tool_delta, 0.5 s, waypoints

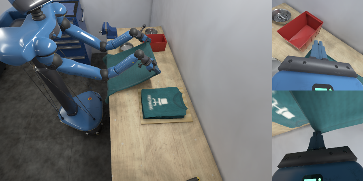R 205 895 830, 72 68 -10, 13 0 99, 3. L 150 896 1245, 68 60 42, 56 -5 -83, 3. Base. Camera 1991, 2 81 58, 100 -3 0

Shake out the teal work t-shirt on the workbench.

R500500500500499500503 L501500499500500500498 B561502500
